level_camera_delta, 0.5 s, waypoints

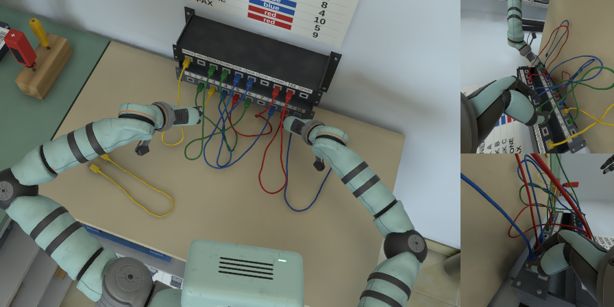R 217 1113 623, 23 73 65, -94 -2 35, 3, tips 14 28 104, 14 49 105, 5 38 53. L -69 976 567, 0 74 67, -100 0 0, 14, tips 13 -21 105, 13 -58 106, 6 -36 62. Base. Camera 1219, 3 91 42, 100 -3 0

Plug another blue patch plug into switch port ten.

R508501513500500500497t501522491i504475488m500500500 L501501501500500500500t501499500i500501500m500500499 B500500500
